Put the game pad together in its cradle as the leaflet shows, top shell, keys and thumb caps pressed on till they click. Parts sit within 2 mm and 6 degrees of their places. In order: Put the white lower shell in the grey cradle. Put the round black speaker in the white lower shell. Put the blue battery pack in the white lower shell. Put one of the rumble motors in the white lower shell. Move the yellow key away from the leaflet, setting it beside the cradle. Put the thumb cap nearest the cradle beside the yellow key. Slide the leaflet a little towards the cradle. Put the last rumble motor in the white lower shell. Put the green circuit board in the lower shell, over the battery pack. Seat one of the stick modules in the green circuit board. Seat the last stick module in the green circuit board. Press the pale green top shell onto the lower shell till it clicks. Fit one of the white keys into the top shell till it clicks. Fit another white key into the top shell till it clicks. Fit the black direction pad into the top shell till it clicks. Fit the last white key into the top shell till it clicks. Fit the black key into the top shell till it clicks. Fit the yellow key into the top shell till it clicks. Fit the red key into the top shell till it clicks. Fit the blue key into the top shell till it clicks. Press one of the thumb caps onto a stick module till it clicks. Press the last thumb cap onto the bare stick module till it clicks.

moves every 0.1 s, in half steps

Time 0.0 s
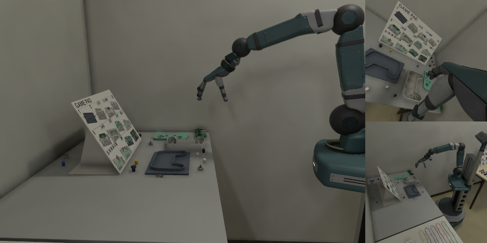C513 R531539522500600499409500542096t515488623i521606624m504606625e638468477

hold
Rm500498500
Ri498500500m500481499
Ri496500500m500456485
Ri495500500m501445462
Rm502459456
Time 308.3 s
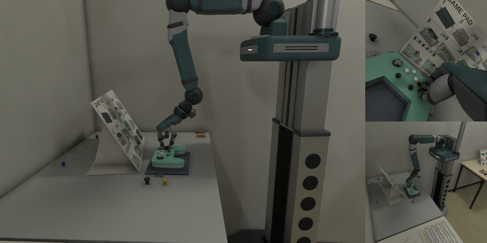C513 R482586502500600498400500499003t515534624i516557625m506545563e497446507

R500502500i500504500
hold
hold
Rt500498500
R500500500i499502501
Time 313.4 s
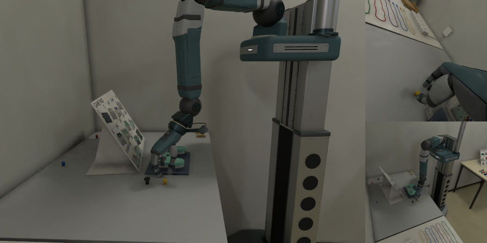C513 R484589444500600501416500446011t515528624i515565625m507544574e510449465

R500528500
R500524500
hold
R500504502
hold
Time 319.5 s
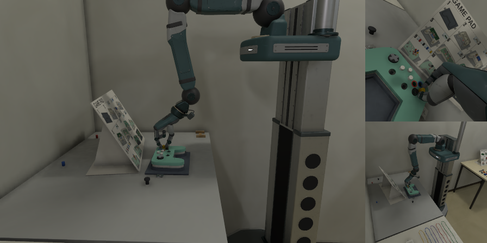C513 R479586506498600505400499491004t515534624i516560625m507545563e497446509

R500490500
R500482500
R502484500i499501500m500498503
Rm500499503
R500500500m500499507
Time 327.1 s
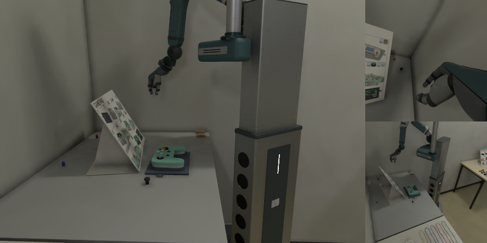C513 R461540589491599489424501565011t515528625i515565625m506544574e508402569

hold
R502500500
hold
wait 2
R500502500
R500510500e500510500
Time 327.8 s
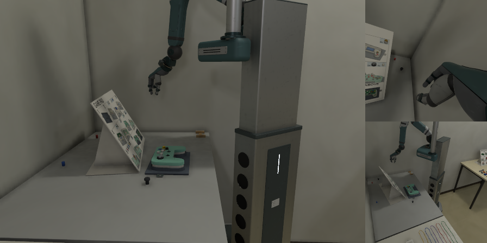C513 R462540589491599489424501565011t515528625i515565625m506544574e508402569

R500522500e500524500
R500534500e500534500
R500546500e498544502
R500552500e496550502
R500548500e498548502
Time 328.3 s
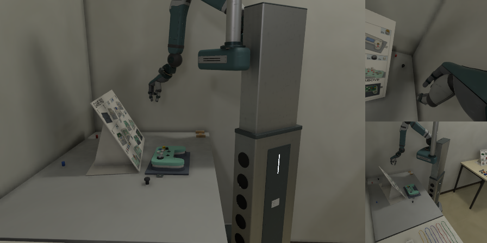C513 R462550589491599489424501565011t515528625i515565625m506544574e507412569

R500542500e500542500
R502544500e500544502
R502544500e500544500
R500542500e500542500
R500540500e500540500
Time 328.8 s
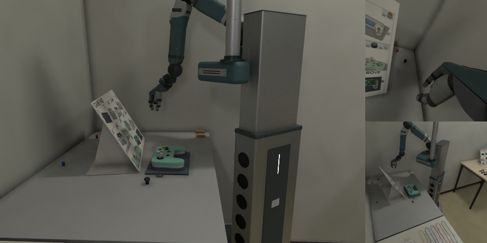C513 R462562589491599489424501565011t515528625i515565625m506544574e507424569

R500540500e500540500
R500540500e502540500
R500540500e502540498
R500542500e500542500
R500540500e500540500
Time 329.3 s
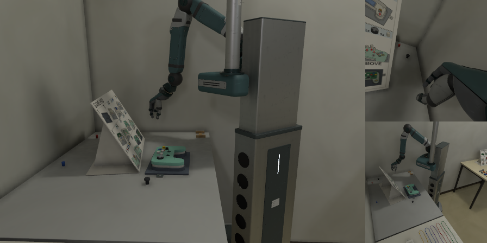C513 R462573589491599489424501565011t515528625i515565625m506544574e507436569

R500536500e502538500
R502530500e506530496
R502518500e506520496
hold
hold
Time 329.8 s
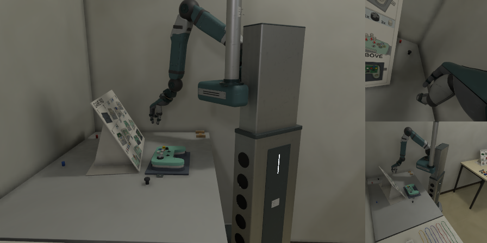C513 R462580589491599489424501565011t515528625i515565625m506544574e508442569

hold
hold
hold
R474496492500496500500
R447492486498492500500
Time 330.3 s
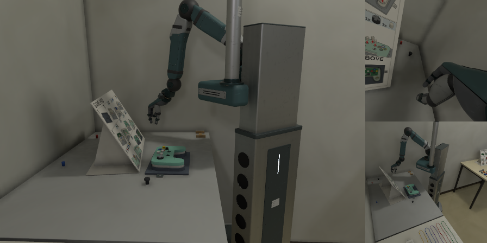C513 R458579588492599488422501563011t515528625i515565625m506544574e508442568

R423484483494494500500
R409476484492498499500
R403468488490500499500
R400464491488504497500
R400462493486508497500
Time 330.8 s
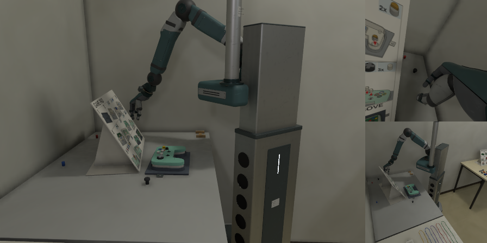C513 R433572584494598480423508563011t515528625i515565625m506544574e504443562

R400462495486510499500
R400464497488510499500
R398466499490508499500
R398476497492506499500
R398490495494502500500
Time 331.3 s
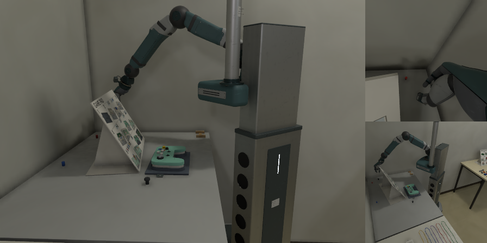C513 R406564583494595470428516567011t515528625i515565625m506544574e497451560

R402514492500496502500
R413540488504490504500
R435568488506488506500
R456584491506490506500
R478576495504494504500
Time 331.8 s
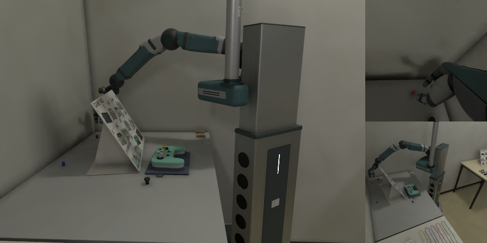C513 R387578580494596472422513561011t515528625i515565625m506544574e487475559

R492558497
R500530500
hold
hold
R500500500
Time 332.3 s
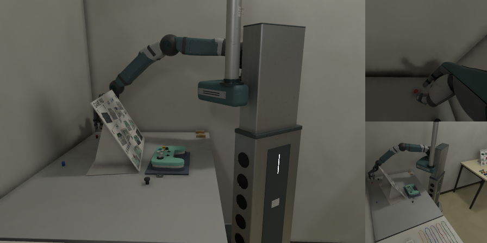C513 R387584580494596473422512561011t515528625i515565625m506544574e486482559

R498504500
R492516497502498502500
R488530495
R486538495
R488536497500498500500
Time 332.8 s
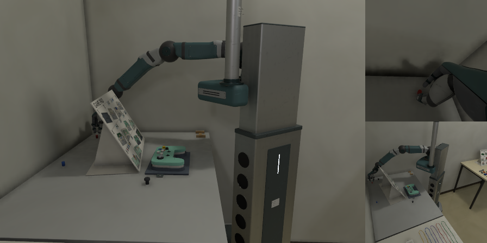C513 R384590579493596473421511560011t515528625i515565625m506544574e485489559

R494530498
R500524500
R500514500
hold
hold
Rt500506500i500495500
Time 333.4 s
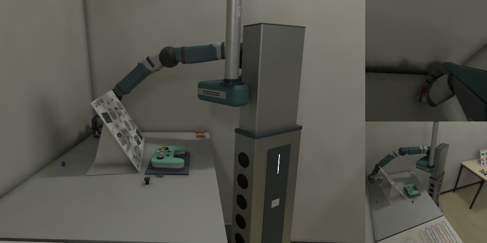C513 R384595579493596473421511560011t515528625i515565625m506544574e485495559

hold
Rt500506500i500495500
Rt500505500i500494500
Rt500505500i501495500
Rt500501499i500498499
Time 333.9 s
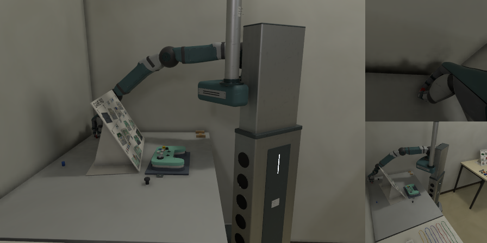C513 R384595579493596473421511560002t515535625i516559626m506544574e485495559

Rt501505498i501495498m500500499
Rt501509497i501491497m500500497
Rt501511496i502490496
Rm500500497
Rt501511497i502490497m500500497
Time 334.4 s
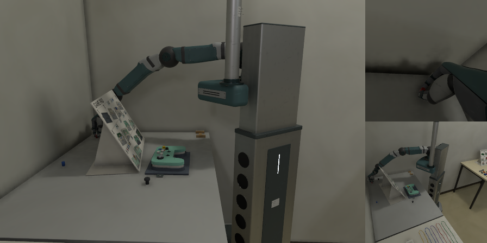C513 R384595579493596473421511560000t515536624i516558625m506544571e485495559

Rm500500497
Rt501510497m500500497
R500494500
R500472500i501489496m500500497
R502446502
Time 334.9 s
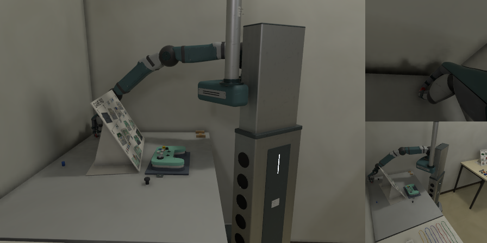C513 R384592579493596473421511560000t515537624i516558626m506544567e485493559

R506418502
R512402503502498500500m500500497
R520394507502496498500
R529396510504496496500
R543404513506494496500
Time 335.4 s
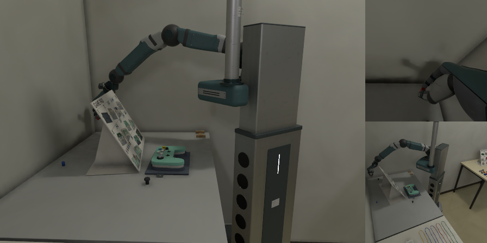C513 R388567581494597475420510559000t515536624i516558625m506545563e489468559

R559414514508492495500
R579432515510488495500
R593452514512486497500
R602476505514484499500
R607496493516484501500
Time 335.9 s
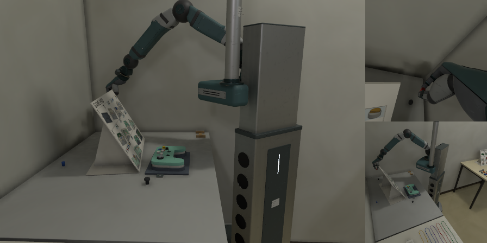C513 R410551584497599486414505550000t515536624i516558625m506545563e503443558

R604512475516482503500
R599520458514482503500
R590522440512480503500
R579522427512480505500
R568520416508478505500
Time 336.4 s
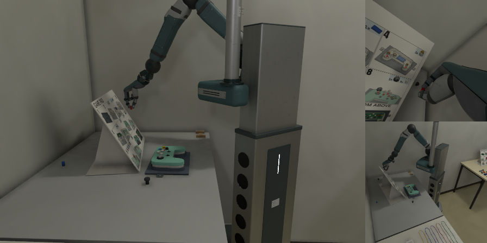C513 R435556572494600498406495535000t515536624i516558625m506545563e512431553

R558516408506478502500
R549514401502478500500
R543512397500476498500
R539512394500476496500
R535512394498476494500
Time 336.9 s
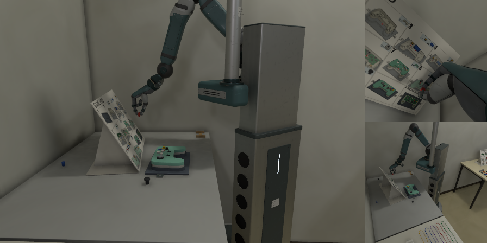C513 R448559547493600500401493514000t515536624i516558625m506545563e515427543

R531514392499474492500
R529516392499474490500
R529522392499474488500
R529532394499474486500
R527546402501476486500
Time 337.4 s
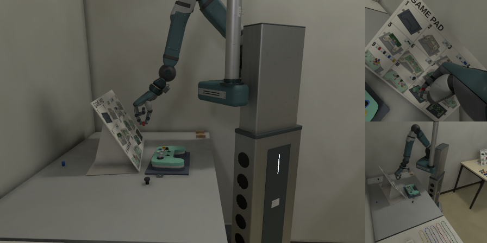C513 R457565520503600500401503490000t515536624i516558625m506545563e513429530

R522560413501480486500
R514560441501486490500
R508550468
R505528486
R502510494
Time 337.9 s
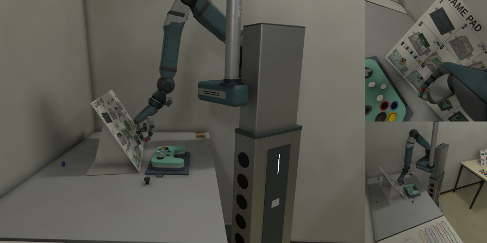C513 R461578507510599501403510479000t515536624i516558625m506545563e505438522

hold
R500500500500500500500
B499500499
B493500493
B480500481
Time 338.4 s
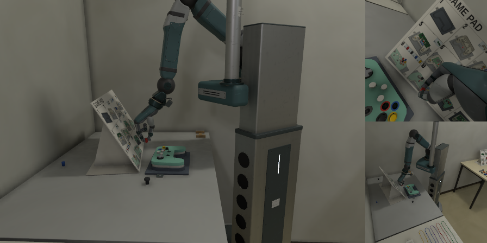C513 R461578507510599501403510480000t515536624i516558625m506545563e505438521

B466501467
B454502456
R500498500t503510497m500501499 B446502449
B441503445
B440503442
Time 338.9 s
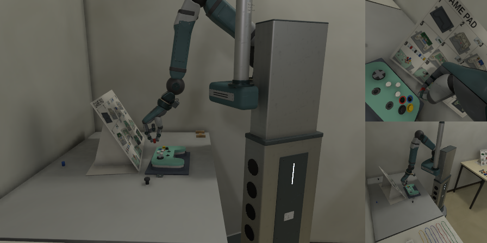C513 R471578504510599499401510496001t516536624i516558625m506545563e517438510

R502500500 B442503445
B448503451
B457502459
B470501473
B483501485
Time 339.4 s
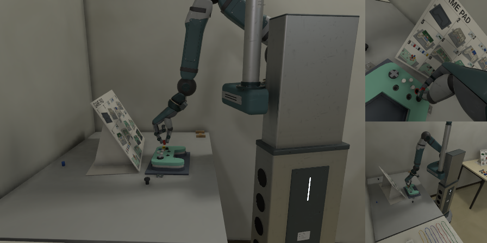C513 R481578498510600498401510513001t516536624i516558625m506546562e527438497

R498500502
Rt500510497
R500500500
hold
hold
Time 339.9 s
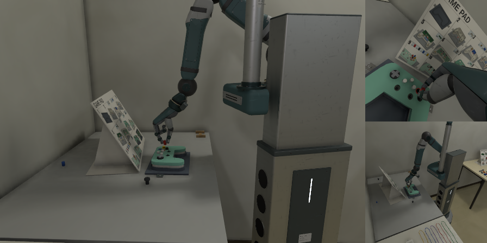C513 R481578498510599498401510514001t516536624i516558625m506546562e527438496

hold
R492510501 B500500500
R484520503500500498500
R488516501
hold
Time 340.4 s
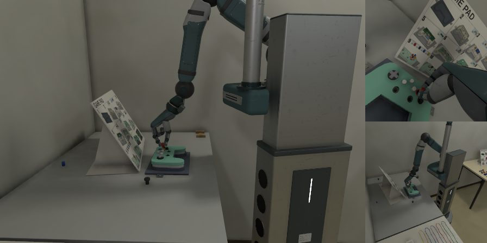C513 R479581498511599498402511514001t516536624i516558625m506546562e525440497

hold
hold
R500508502
R500514504500502500500
R500516502
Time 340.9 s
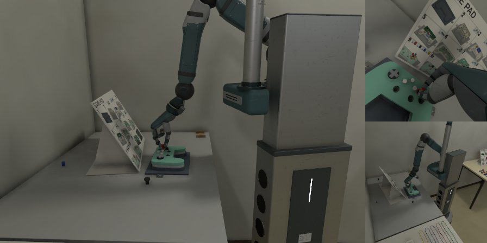C513 R479583499511599497402511514001t516536624i516558625m506546562e524442497

R500514500500500500500
R500510496
R498504494
R498502498494512502500
R500502504486526503500
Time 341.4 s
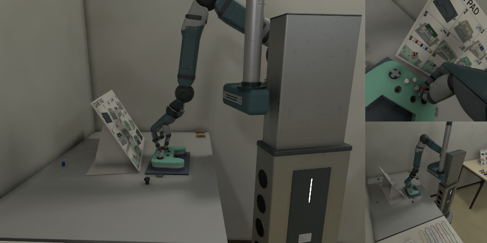C513 R478585498511599496402511515001t515536624i516558625m506546562e522444497

R503504508478544507500
R505504510473552510500
R503504508482536507500
R502502504
hold
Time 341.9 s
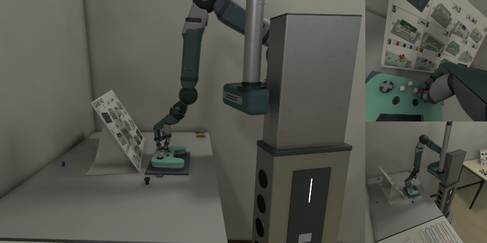C513 R479585499501597477411511545001t515536624i516558625m506546562e522445499

hold
Rt501505499i501495499
Rt500501500i500501500
R500502500500500500500t500498500i500502500
R500502500t500497500i499504500
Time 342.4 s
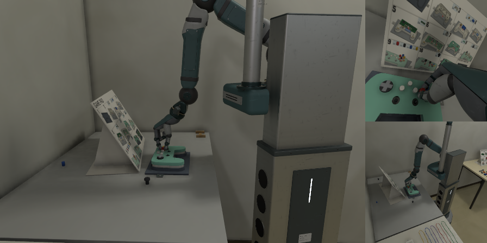C513 R479585499501597477411511545002t515534625i516558625m506546562e522445499

hold
hold
Ri499504500
hold
R500494500i499505501
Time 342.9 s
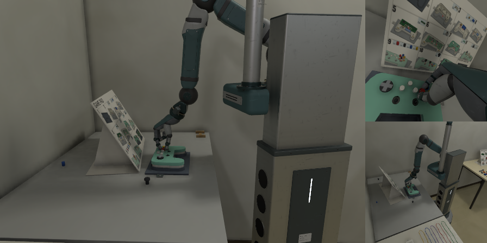C513 R479586499501597477411511545006t515532625i516560624m506546562e522445499

R500484500
R500482500i500501501m500500502
R502490500i500499500m500497504
Rm500498508
R500500500m500499505
